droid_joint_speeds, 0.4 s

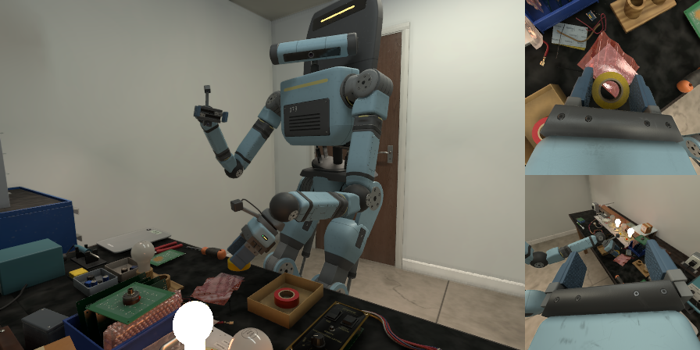R joints 31 18 -22 117 -99 58 -40, 548 -59 473, 25 97 -8, 95 -23 20, 94. L joints 16 4 11 83 29 -60 141, 692 346 84, 68 -29 -67, -38 -92 0, 57. Torso joints 436. Camera 1035 969 379, -56 -82 -13, -82 57 -3

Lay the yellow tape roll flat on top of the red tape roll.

[0.00, 0.00, 0.00, 0.00, 0.00, 0.00, 0.00, 0.00, -0.15, 0.15, 0.26, 0.11, 0.02, 0.04, 0.14, 0.47, 0.000]
